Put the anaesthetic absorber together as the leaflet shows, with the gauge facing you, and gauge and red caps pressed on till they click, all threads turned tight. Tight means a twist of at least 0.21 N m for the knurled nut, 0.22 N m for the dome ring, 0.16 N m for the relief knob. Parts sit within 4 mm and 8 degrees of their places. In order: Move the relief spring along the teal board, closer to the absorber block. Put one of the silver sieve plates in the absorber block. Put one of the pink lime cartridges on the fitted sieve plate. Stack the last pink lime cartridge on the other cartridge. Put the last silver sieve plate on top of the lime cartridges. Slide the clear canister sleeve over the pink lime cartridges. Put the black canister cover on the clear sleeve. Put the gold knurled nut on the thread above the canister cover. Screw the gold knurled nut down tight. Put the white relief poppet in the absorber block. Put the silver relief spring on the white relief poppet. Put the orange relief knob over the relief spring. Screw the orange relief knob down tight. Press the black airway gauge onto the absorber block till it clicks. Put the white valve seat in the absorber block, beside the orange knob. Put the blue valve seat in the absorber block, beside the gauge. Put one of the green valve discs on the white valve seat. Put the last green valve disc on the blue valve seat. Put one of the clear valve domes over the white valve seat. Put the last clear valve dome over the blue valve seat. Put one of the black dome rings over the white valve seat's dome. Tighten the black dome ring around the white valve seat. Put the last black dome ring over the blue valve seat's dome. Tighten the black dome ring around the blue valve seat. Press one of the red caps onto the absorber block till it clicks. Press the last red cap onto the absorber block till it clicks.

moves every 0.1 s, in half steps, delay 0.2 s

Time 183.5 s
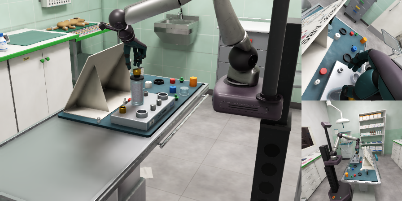C522 R482603613500600500542500591042t515519624i524575625m507575626r490540566l479539560e553518575

R493510519501452502500
R495510518501452502500
R495512518500452500500
R494514516500452500500
R494514516500452500500
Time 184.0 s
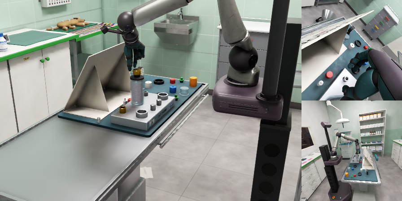C522 R480606617500600500508500600042t515519624i524575625m507575626r490540566l479539560e558514578

R494514513501452502500
R494512513501452502500
R493514512501452502500
R493514512500452500500
R494516509500452500500
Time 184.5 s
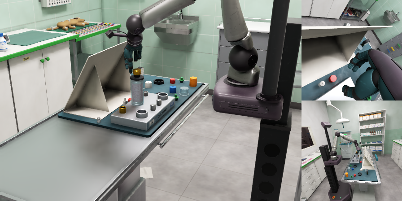C522 R478609619500600500476500597042t515519624i524575625m507575626r490540566l479539560e562512581

R496514508498452501500
R496516508498452501500
R496514508499452503500
R494516506501452502500
R496516505501452502500
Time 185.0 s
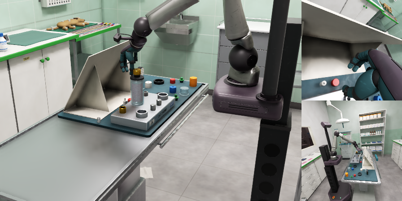C522 R476612621500600500444500583042t515519624i524575625m507575626r490540566l479539560e565510586

R496516505500452500500
R498516504498452501500
R497516502498452501500
R498518501498452501500
R497518499500452500500
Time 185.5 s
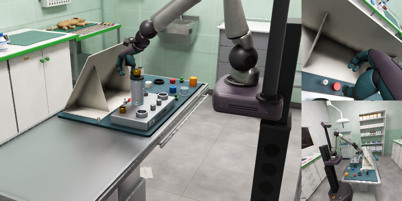C522 R474617621501600500417501555042t515519624i524575625m507575626r490540566l479539560e565509593

R497518499500452500500
R499518498501452502500
R499520498499452503500
R499520496498452501500
R499518496498452501500
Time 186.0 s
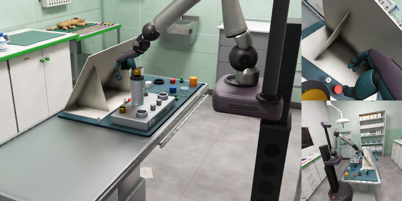C522 R473621621501600501404500527042t515519624i524575625m507575626r490540566l479539560e565509606

R497516495498452501500
R498518494498452501500
R497518492498452501500
R499518491498452501500
R499518491498452501500
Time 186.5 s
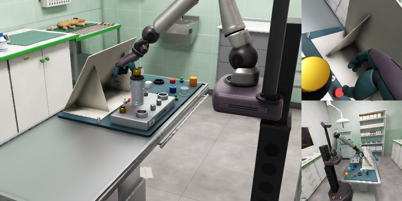C522 R473626619501600500401501488042t515519624i524575625m507575626r490540566l479539560e565514629

R501518490498452501500
R501518490498452501500
R501518490498452501500
R502520492500452500500
R502520492500452500500
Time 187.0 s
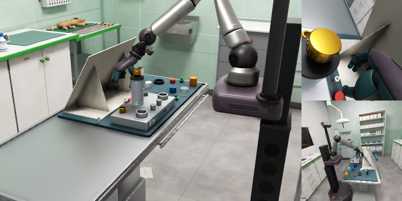C522 R472629617501600500409501458042t515519624i524575625m507575626r490540566l479539560e565526651

R502520492500452500500
R501516494498460501500
R502510496
hold
hold
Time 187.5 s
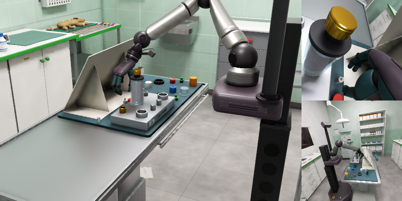C522 R472633616500600500426500433042t515519624i524575625m507575626r490540566l479539560e563540664

hold
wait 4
R501500497
hold
hold
hold
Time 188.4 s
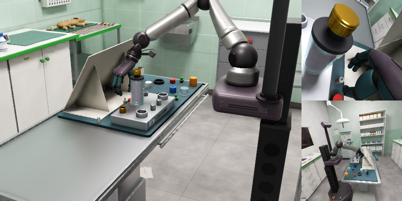C522 R472634616500600500427500432042t515519624i524575625m507575626r490540566l479539560e563540664

hold
R503514501t500505500i500495500m500494500
R504530499
R504540499501498502500t500505500i500495500m500494500
R503538501t500501500i500499500m500499500
R503536501t501508498i499496499m500495498r500500499l500500499
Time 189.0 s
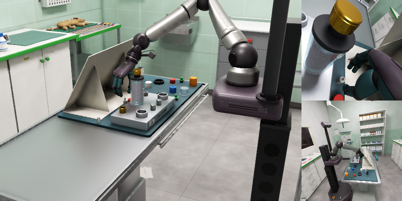C522 R472637616500600500427500432033t515523624i524571625m507570626r490540566l479539560e562542665

R503534501500500500500t500502500i500498500m500499500r500501500
R502524499t501507499i500496500m500495499r500500499
Rt501514497i499493499m499493498r500500497l500500498
R502504499t500498500i500500501m500501500r500500501l500500501
Rl500500501
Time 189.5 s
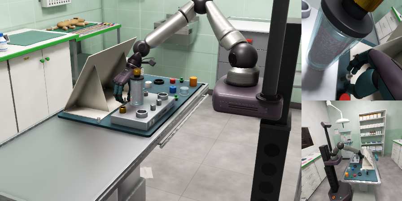C522 R472644616500600500427500431021t516530624i524566625m507565625r490540565l479539559e559545666

Rt499490502r500500502
Rt499496501i500501500m500502501
Rt500504500i500493499m500496500
hold
R503500501t500505500i500494500m500495500
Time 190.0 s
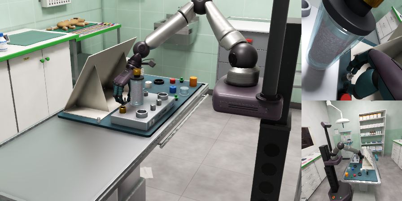C522 R472644616500600500427500431024t515527624i524565626m506566625r490540566l479539559e559545666

Rt500503500i500495500m500496500
Rt500503500i500495500m500496500
Rt500503500m500495500
Rt500499500i500500499m500495500
Rm500495500
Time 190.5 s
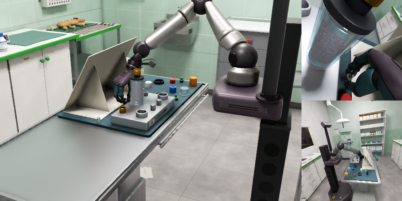C522 R472644616500600500427500431012t515532624i524558626m506559625r490540566l479539559e559545666

Rt500504499i499497499m500500499
R502492499t501511497i499494499m500499498r500500498l500501498
R502480499500502500500t500508498i499496499m500501499r500500497l501500497
R494462494500508500500i499496499m500498499r500500497l501500497e507478488
R482446488500514500500t501507499i499495499r500500497l501500498
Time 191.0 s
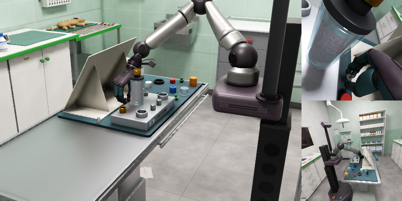C522 R472644616500600500427500431010t515532624i524557625m507558625r490540565l478539558e559545665

R468432471500524500500m499496499r500500497l500500498
R459424448500532500500t502508498i499494498r500500497l500500498
R460424421500540500500r500500497l500501498
R468428401501544502500t502509498r500500497l501501498
R488436388501546502500m500498499r500501498l500501498
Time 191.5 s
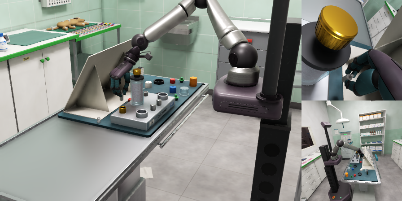C522 R466630609501600500416500446010t515532624i524557626m506557625r491540560l479540554e557532653

R510444385501544502500i499494498r500501498l500501498
R528456390501542502500t502510497i499493498m500497499
R543476402499540503500r499501499l500501499e534442341
R550496416499538503500e533460361
R543522442498530501500i498492497r499501499e516480386
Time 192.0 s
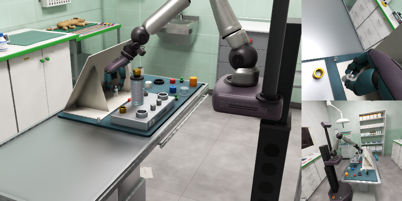C522 R466621588501600501404501472009t515533624i525557626m506557625r491541557l479541552e559513616

R528542467498522501500e496496404
R516538487500514500500t502510497m500497498r500502499
R508524497
hold
R503500501
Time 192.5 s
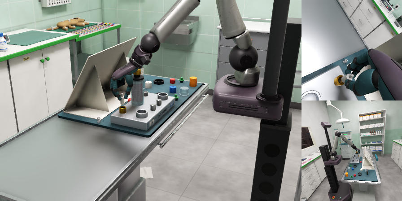C522 R473627578500600500401500490009t515533624i525557626m506557625r490543556l478542551e560511598

hold
hold
R502504503494500499500
R503510505490500499500
R502516506490500499500
R502520503i497491497m500498500
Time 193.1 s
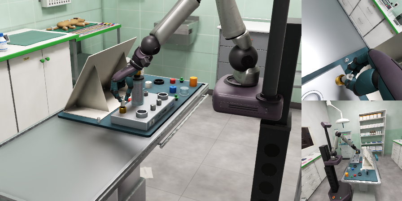C522 R473628578500600498401500490009t515533624i525557626m506557624r490543556l478542551e558511599

R503524501
R504528502
R504522502
hold
hold
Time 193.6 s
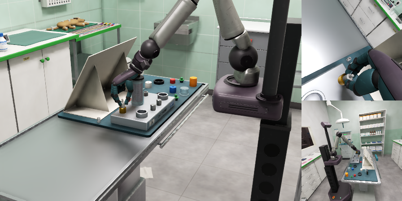C522 R473633578501600496401500490009t515533624i524557626m506557625r490543556l478542551e555513598

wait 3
Rt502508498i499493497m500498499
R503500501500498500500t501503499i500498499m500499499
Rt500499500i500501500m500501500
Rt500497500i499503500m500503500
Rt500495500i500505500m500506500
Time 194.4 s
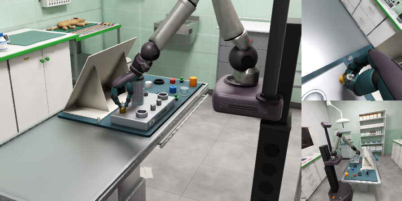C522 R473633578501600496401500489011t515532624i524558626m506557625r490543556l478542551e554513598

Rt500492500i500511499m500512500r500498504l500499501
Rt500495500i500508499m500512500r500499503l501498505
Rt500499500i500504500m500505501r500498507l500499504
R503494501r500500504l500499502
R503482501m500498500r500500504l500500502
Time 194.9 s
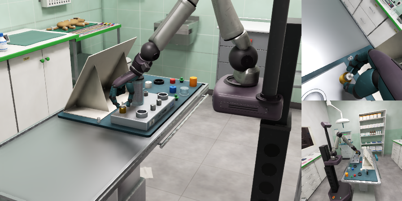C522 R473633578501600496401500489029t515525624i524568625m506570625r490541560l479540555e554513598

R498468501r500500502
R488454501r500500502
R473450499l500500502
R441470494503500501500r500499501
R413502493r500499501
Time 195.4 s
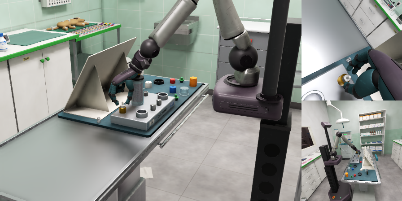C522 R471627578500600496401500489027t515526624i524568626m506568625r490541565l478540557e557512603

R402538490504500499500r500499501l501500501
R409560493504500502500
R426566496504500502500
R444560499504500502500l500499501
R467540500
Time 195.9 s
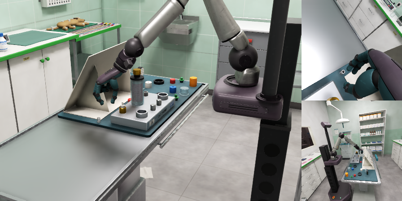C522 R453634576501600498401501489027t515526624i524568626m506568625r490540566l479540559e541522602

hold
hold
hold
hold
hold
